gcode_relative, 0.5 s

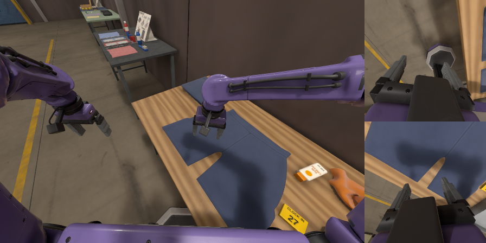R 416 -87 186, 3 -2 -100, -17 -99 2, 82. L 396 347 208, 0 0 -100, 0 -100 0, 94. Base. Camera 128 2 585, 66 2 -75, 3 -100 0

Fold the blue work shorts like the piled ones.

T1 G91 G1 X77.1 Y-57.0 Z-15.1 A-1.0 B-3.0 C-13.2 S74.6
